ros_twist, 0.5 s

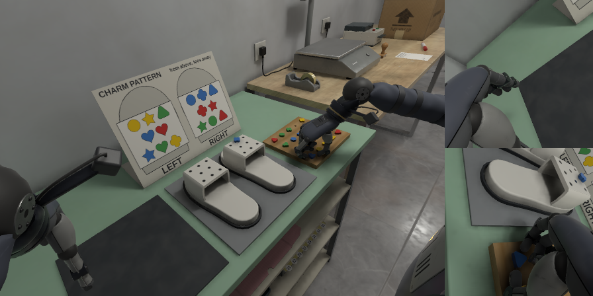R 439 -258 12, 2 2 -100, 58 81 3, 16, tips 17 25 106, 17 69 108, 6 43 74, -10 40 66, -21 39 60. L 482 356 175, 0 0 -100, -100 -2 0, 96, tips 15 12 123, 21 -103 125, 4 -106 126, -13 -107 121, -28 -104 102. Camera 158 303 491, 64 -50 -58, -67 -74 -10

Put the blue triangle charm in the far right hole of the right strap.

right_twist: {linear: {x: 0.000, y: 0.000, z: 0.000}, angular: {x: 0.00, y: 0.00, z: 0.00}}
right_gripper: {position: 0.007}
right_thumb: {thumb_x: 0.002, thumb_y: 0.010, thumb_z: 0.000}
right_index: {index_x: 0.001, index_y: -0.017, index_z: 0.000}
right_middle: {middle_x: 0.000, middle_y: 0.000, middle_z: 0.000}
right_ring: {ring_x: 0.000, ring_y: 0.000, ring_z: 0.000}
right_little: {little_x: 0.000, little_y: 0.000, little_z: 0.000}
left_twist: {linear: {x: 0.000, y: 0.000, z: 0.000}, angular: {x: 0.00, y: 0.00, z: 0.00}}
left_gripper: {position: 0.096}
left_thumb: {thumb_x: 0.000, thumb_y: 0.000, thumb_z: 0.000}
left_index: {index_x: 0.000, index_y: 0.000, index_z: 0.000}
left_middle: {middle_x: 0.000, middle_y: 0.000, middle_z: 0.000}
left_ring: {ring_x: 0.000, ring_y: 0.000, ring_z: 0.000}
left_little: {little_x: 0.000, little_y: 0.000, little_z: 0.000}
